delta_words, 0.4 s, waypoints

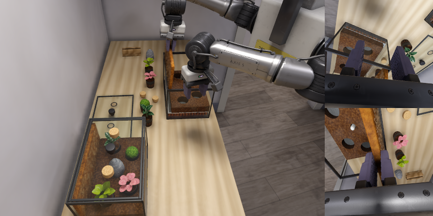R 33 449 833, -7 100 0, -100 -7 -5, 11. L 114 493 589, 0 100 0, -95 0 -31, 48. Base. Camera 739, 0 70 72, 100 0 0

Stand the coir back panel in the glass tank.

R down 68 tipaway 0 close 11 L right 0
